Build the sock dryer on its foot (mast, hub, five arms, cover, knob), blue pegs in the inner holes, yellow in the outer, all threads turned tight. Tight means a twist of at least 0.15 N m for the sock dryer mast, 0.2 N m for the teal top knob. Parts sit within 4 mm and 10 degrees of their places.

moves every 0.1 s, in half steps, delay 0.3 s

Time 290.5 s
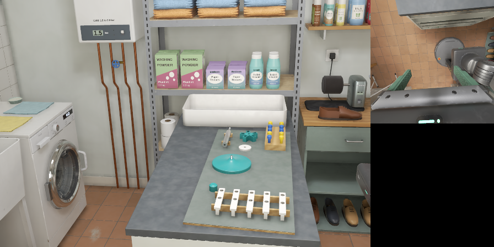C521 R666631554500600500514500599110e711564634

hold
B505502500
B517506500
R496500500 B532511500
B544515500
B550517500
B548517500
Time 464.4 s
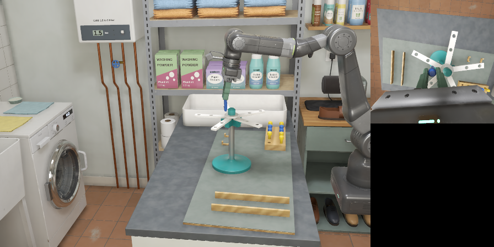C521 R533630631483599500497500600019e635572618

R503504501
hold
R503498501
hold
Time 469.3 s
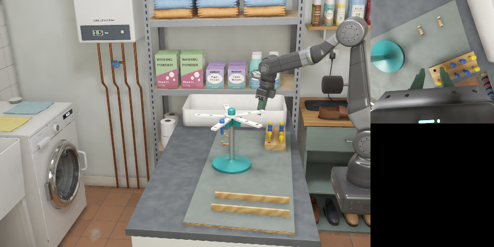C521 R583668693485598509552500586037e654567632

R534562540500512500500
R515550517
R503528501
R501508497502500499500
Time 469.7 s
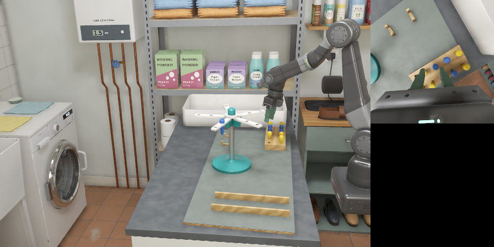C521 R595683709486598511564500577037e649570642

hold
hold
hold
hold
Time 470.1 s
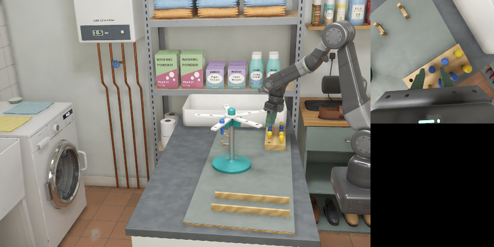C521 R596689710487598511565500576037e646572645

R498498497
R497500495
R500500496
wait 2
R502512499
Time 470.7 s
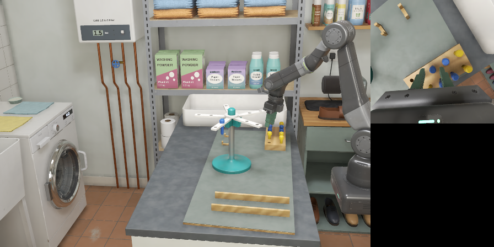C521 R595689709487598511565500576037e646572645

R502526499
R502532499
R501526497
R501514497
hold
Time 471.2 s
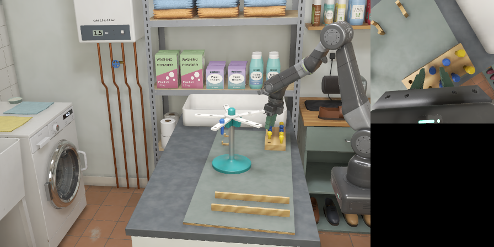C521 R596692709487598511565500576037e645573646

hold
hold
R502498499500500500463
hold
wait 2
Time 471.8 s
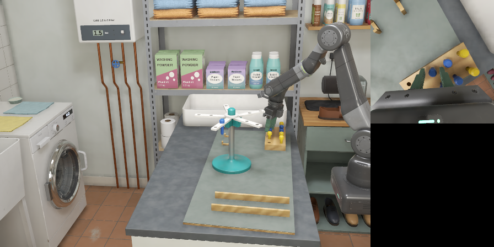C521 R595695709487598511565500576037e643574648

hold
hold
R501492497
R501478497
R502456499
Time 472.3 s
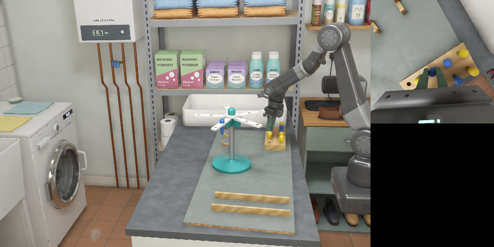C521 R596695709487598511565500576019e643574648

R502436499
R491422489500498500500
R469412472500492500500
R448412457500486500500
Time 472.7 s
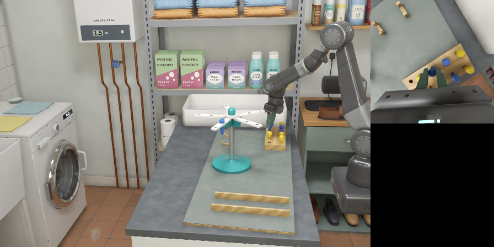C521 R595689709487598511565500576019e645572646

R434420447500484500500
R428428441500482500500
R426430440500482500500
R426430440500482500500
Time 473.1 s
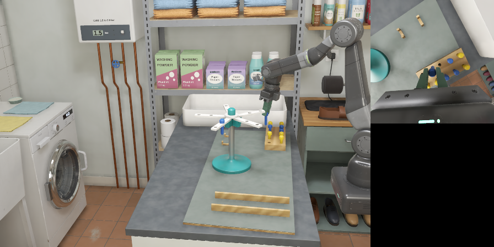C521 R588671703486598511559500581019e651569638

R426432440498480501500
R426432440498480501500
R426432440500482500500
R426432440500482500500
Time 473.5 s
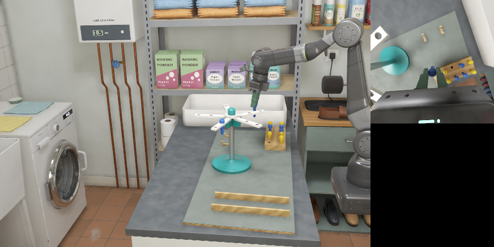C521 R571656690485598509548499588019e651568633

R426434440498482501500
R423440440498480501500
R419448437501480502500
R416462432500482500500
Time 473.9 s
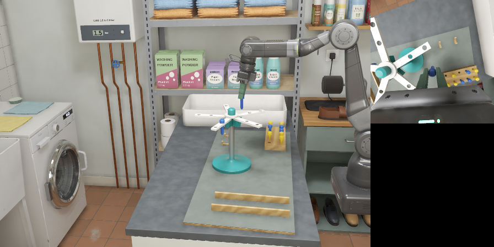C521 R555641678484599507535499594019e646569630

R412478430498482501500
R412494430498482501500
R419506433499482503500
R441520450501486502500
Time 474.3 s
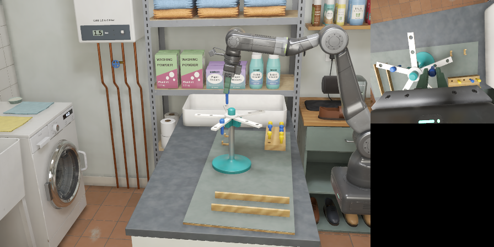C521 R537631664484599504522499598019e635573628

R474532476
R494528494
R503514501498500501500
hold
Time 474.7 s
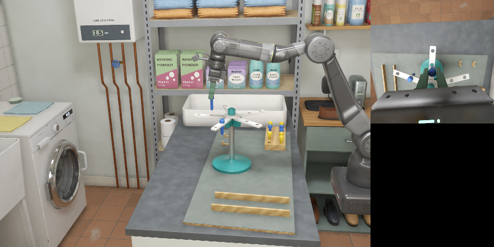C521 R521634651483599502510499599019e621580625

hold
R503498501
hold
hold
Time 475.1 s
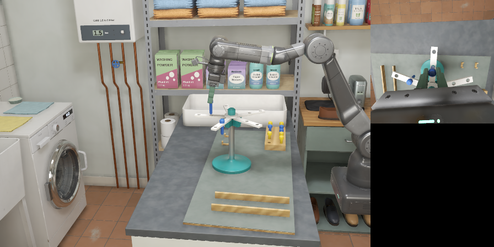C521 R521637651483598502510500599019e621580625

R504498502
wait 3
R504502500
R504510500498500501500
R504524500
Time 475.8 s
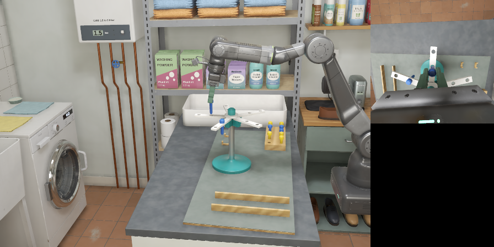C521 R521637652483598502510500599019e621580625

R503536501
R502544499
R502546499
R503538498
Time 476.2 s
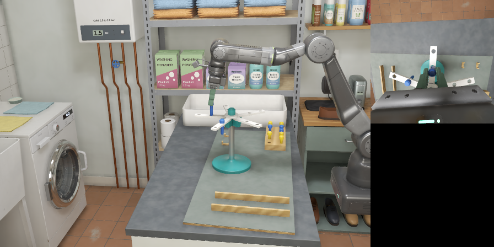C521 R522641652482598501510501599019e621580625

R503524501
R503510501
hold
hold
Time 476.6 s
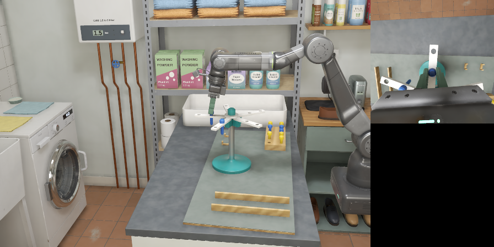C521 R522650652482598501510501599019e621580625

hold
R502498499501500502518
hold
hold
hold
